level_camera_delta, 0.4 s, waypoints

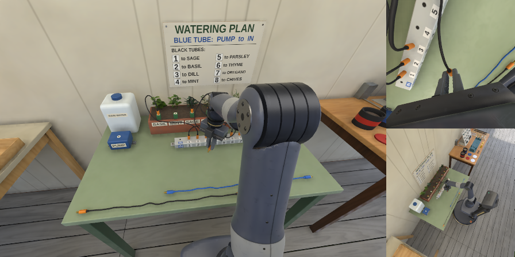R 80 523 475, -7 99 -9, 79 0 -61, 12. Base. Head -6 41. Camera 609, 0 66 75, 100 0 0

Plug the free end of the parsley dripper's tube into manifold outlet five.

R548491531542490471489 B500500500
